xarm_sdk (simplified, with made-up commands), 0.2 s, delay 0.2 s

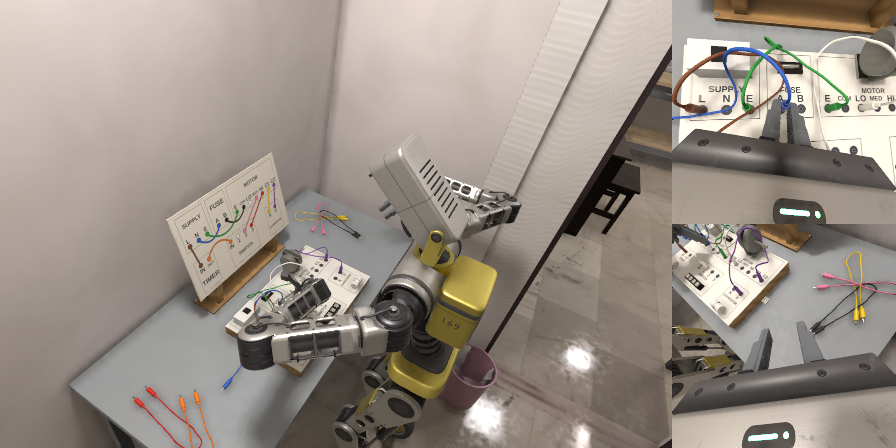R 308 -400 1017, 49 57 -66, 76 -65 1, 36. L 411 110 918, 60 -13 -79, -21 -98 0, 10. Base. Camera -45 828 1960, 31 -71 -63, -86 -49 12
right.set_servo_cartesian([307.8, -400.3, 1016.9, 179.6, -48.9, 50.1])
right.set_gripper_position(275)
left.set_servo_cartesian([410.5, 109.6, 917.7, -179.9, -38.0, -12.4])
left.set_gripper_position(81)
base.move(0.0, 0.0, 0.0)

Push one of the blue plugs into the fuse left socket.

left.set_servo_cartesian([411.9, 110.7, 910.7, -180.0, -37.5, -12.3])
left.set_gripper_position(0)
base.move(0.1, 0.0, 0.0)
